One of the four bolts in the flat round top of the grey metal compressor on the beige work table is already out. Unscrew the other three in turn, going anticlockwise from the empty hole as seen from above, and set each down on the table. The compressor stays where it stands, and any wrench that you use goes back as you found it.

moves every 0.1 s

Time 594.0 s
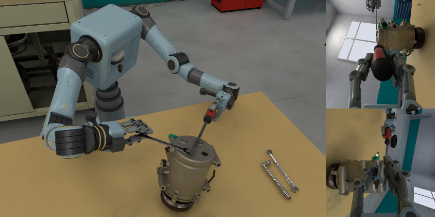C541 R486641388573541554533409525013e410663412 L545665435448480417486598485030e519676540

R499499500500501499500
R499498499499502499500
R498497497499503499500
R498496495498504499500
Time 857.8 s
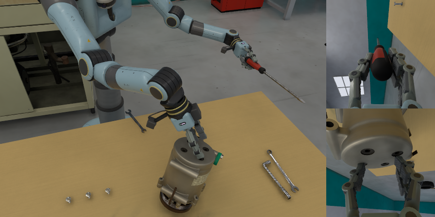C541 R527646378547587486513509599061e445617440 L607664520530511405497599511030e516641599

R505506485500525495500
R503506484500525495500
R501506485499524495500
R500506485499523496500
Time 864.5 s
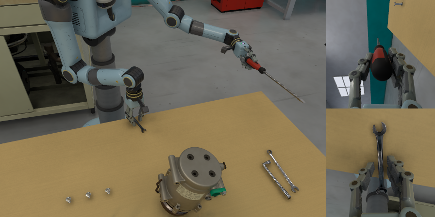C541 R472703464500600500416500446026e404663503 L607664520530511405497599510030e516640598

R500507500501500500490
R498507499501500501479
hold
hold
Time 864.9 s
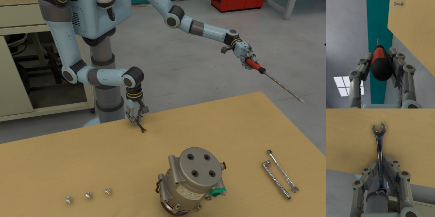C541 R472703464500600500416500446011e404664503 L607664520530511405497599511030e516640598

hold
hold
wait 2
R499503500
R499500500
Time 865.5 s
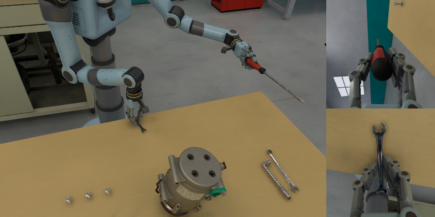C541 R472703464500600500416500446011e404664503 L607664520530511405497599511030e516640598

R499497500
R500493500
R500489500
R500487501
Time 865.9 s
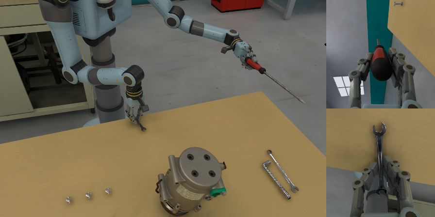C541 R472700464500600500416500446011e404664502 L607664520530511405497599511030e516640598

R500491500
R500495500
hold
hold
hold
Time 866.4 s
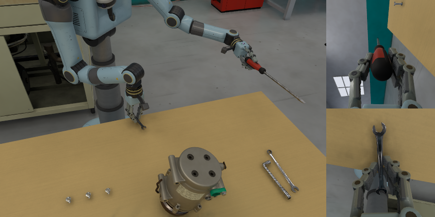C541 R472698464500600500416500446011e405663502 L607664520530511405497599511030e516640598

R505498497499507499500
R512495493498515498500
R520492487498525497500
R525490484498532496500
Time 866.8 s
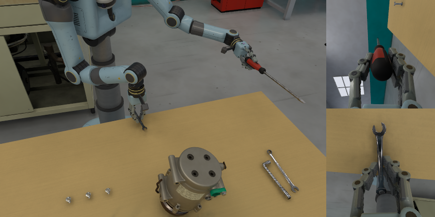C541 R476697462502600499407501462011e408663500 L607664520530511405497599511030e516640598

R528490482499536495500
R528492483499537495500
R529494483500537496500
R529495484501537497500
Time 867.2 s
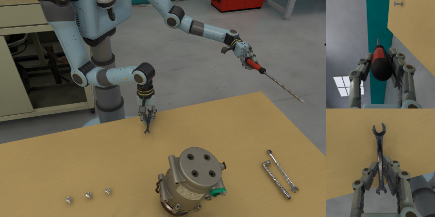C541 R487694455507600496401507512011e417662494 L607664520530511405497599511030e516640598

R529495484501536497500
R528495484501537497500
R528494484502537496500
R528495484502537496500
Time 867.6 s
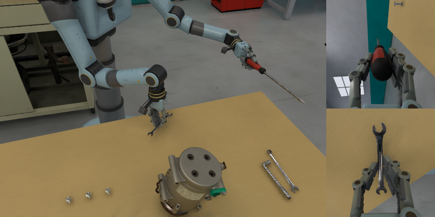C541 R499692448508600495420510559011e427658488 L607664520530511405497599511030e516640598

R529497484502536496500
R529499484502537497500
R528499484502537496500
R528499485502537496500
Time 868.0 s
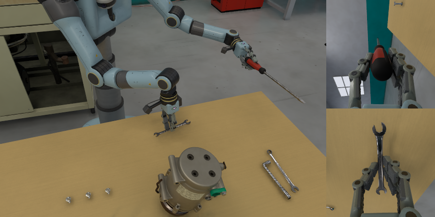C541 R509691442509599494453510588011e437653483 L607664520530511405497599511030e516640598

R528498485502536496500
R529498485503536495500
R530499484503537495500
R530500483503537495500
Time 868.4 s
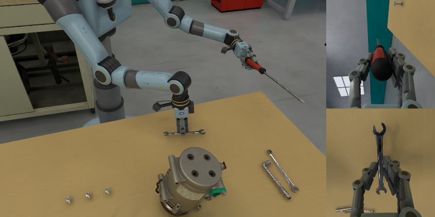C541 R521691436512599493502507600011e446646478 L607664520530511405497599511030e516640598

R532500483503536494500
R532500483503536494500
R531499483503536493500
R528497484503535493500
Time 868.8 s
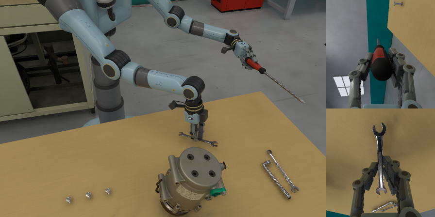C541 R535691428515598491556499583011e456636472 L607664520530511405497599511030e516640598

R522497488502529494500
R515496492502522496500
R508498496501512498500
hold
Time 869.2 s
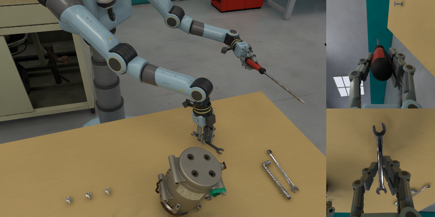C541 R542690424517598489579493561011e462627469 L607664520530511405497599511030e516640598

hold
R499498501500500499500
hold
R499499500
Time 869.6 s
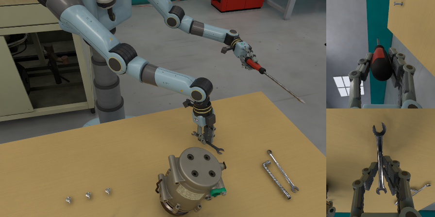C541 R542690424518598489579492560011e462628469 L607664520530511405497599511030e516640598

hold
hold
R500499500
Re500505500 Le499506502
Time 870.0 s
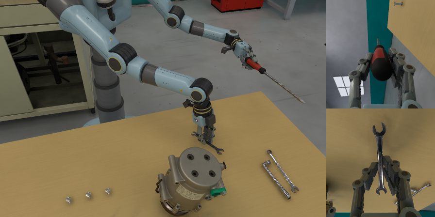C541 R542690424518598489579492561011e462628469 L607664520530511405497599511030e516640598

Re500510500 L499498500e498511503
R499499501e499514501 Le498515504
Re500514501 Le499515504
Re500516500 Le499517504
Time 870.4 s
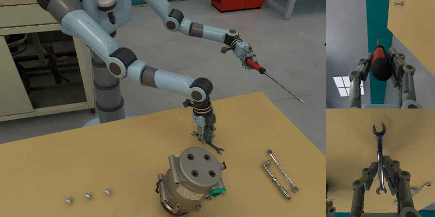C541 R542690424518598489579492561011e461633469 L607664520530511405497599511030e515645599

R500499500e501518500 L500498501e499519504
Re501519499 Le499521504
Re502520499 Le500522504
R500498500e502521499 L499498500e500523504
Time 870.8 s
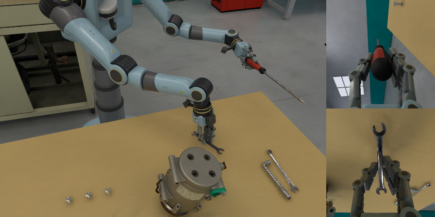C541 R542690424518598489579492561011e462640469 L607664520530512405497599511030e515653601

Re503521499 Le501523504
Re503521498 Le502523504
Re504521498 Le503523503
Re504521498 Le503523503
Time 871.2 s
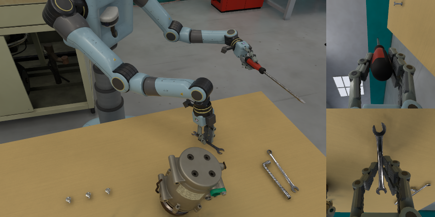C541 R542690424518598489579492561011e463649468 L607664520530511405497599511030e516662603

Re505520497 Le504522503
R500498499e505519497 Le504521502
Re506518497 Le505521502
Re506519497 Le505521502
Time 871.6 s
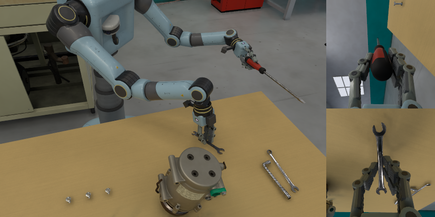C541 R542690424518598489579492561011e464657467 L607664520530511405497599511030e517671604

R500500500e506519497 Le506521502
Re506519497 Le506520502
Re507518497 L500499500e507520501
Re507518496 Le507520501
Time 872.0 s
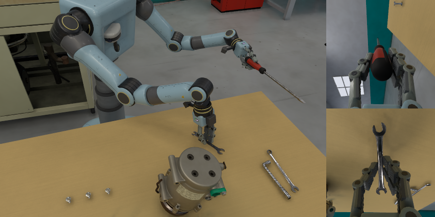C541 R542690424518598489579492561011e467665466 L607664520530511405497599511030e520679604

Re508518496 Le508520501
Re507514497 Le507517501
R500500500e505511497 Le505513501
Re504507498 L499498501e504509501
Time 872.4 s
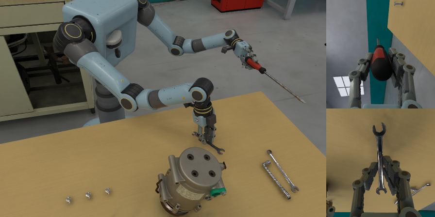C541 R542690424518598489579492561011e469671465 L607663520530511405497599511030e522686605

Le503507500
L500501500
hold
L499500500
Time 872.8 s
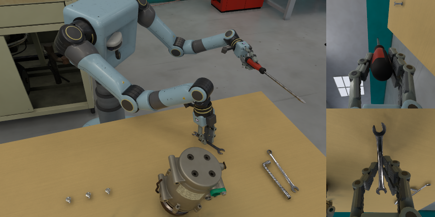C541 R542690424518598489579492561011e470672465 L607664520530511405497599511030e523688605

hold
hold
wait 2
R504500497 L499508500
R509500494 L499517500
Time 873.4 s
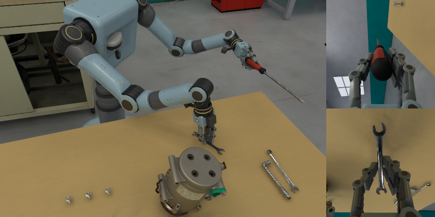C541 R542690424518598489579492561011e470672464 L607664520530511405497599511030e523688605

R514500491500500501500 L499527500499500500500
R517500490 L500530501
R519500488500500500500 L499535501499500500500
R520500487 L499537501
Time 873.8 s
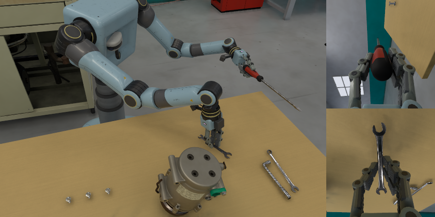C541 R549691420516598489579493561011e474664462 L607677520530510405497599510030e519691605

R520500487500500500500 L499536501499500499500
R519500488 L499534501
R517499490500500500500 L499528501
R513499492 L499523500
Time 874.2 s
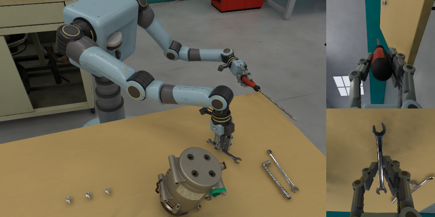C541 R557692415515598490579494560011e479649459 L607691520530509405498600509030e516694604

R507499496 L499513500
hold
hold
R500498500
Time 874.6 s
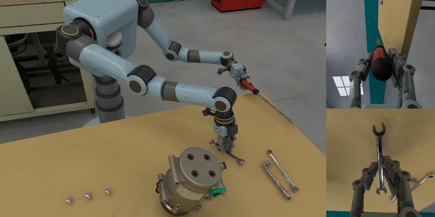C541 R559692413516598490579493560011e480645458 L607694520530509405498600509030e516694604

L499499501499500500500
hold
hold
L500498500
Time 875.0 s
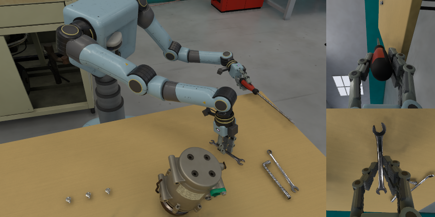C541 R559692413516598490579493560011e480644458 L607694520530509405497600508030e516694604

Re501504500 Le501503500
R500498500 L500497500
Re501510499 Le502508502
Re502513499 Le502511502
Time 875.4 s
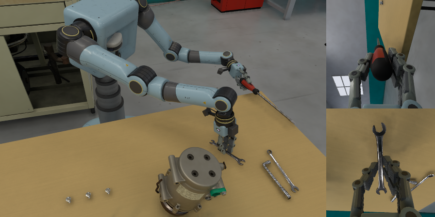C541 R559691413516598490579493560011e480646458 L607694520530509405497600508030e516695604

R499499501e502519499 Le503515503
Re503518499 Le504516503
Re504519498 L499497500e505517503
Re504520497 L499497500e505520503
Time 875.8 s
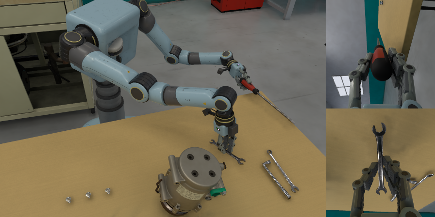C541 R559691414516598490579493560011e481653457 L607694520530509405497600509030e517702605

Re505521497 Le506521503
Re506520497 Le507521503
Re506519497 Le508520503
Re506518496 Le508520503
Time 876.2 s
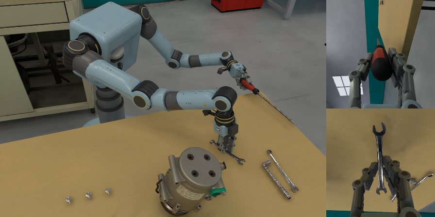C541 R559691414516598490579493561011e484662456 L607694520530509405497600509030e520710607

Re506518496 Le509520503
Re507517496 L500499500e509520502
R500499500e506515496 Le509518502
Re506513497 Le508516502
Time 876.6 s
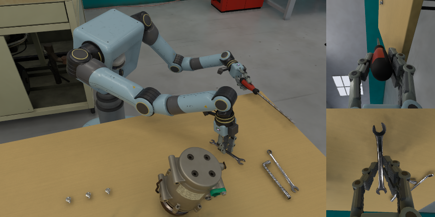C541 R559691414516598490579493561011e486669455 L607694520530509405497600509030e523718607

R500500500e505510497 L499499500e506513502
Re504508498 Le505510501
hold
R499500500e501504499 L499500501e502504501
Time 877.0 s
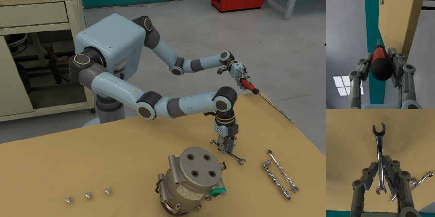C541 R559691414516598490579493561011e488672454 L607694520530509405497600509030e526722608

hold
hold
L500499500
hold
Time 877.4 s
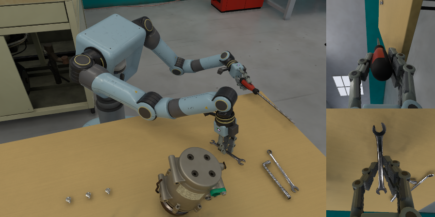C541 R559691414516598490579493561011e488673454 L607694520530509405497600508030e526723608

hold
R498503497502508501500 L500502499
R496506493503517502500 L500503498
R495509489504525502500 L500506498
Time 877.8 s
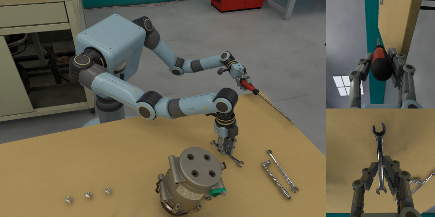C541 R558693412514599491585493552011e488671453 L607695520530509405497600508030e526723608

R494510488505529502500 L499507498
R494510487506531502500 L499508499
R494510487506530502500 L499507499
R495510489505527502500 L500507500
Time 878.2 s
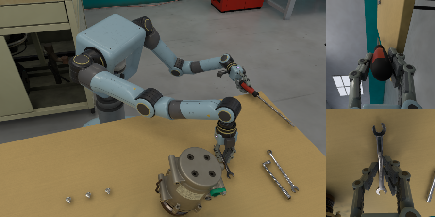C541 R556697407507600495599494513011e487665450 L607698519530509405497600508030e524724607

R496508492504522502500 L500506500
R497508495502513501500 L499504500
R499507498 L499503500
R500508500 L499503501
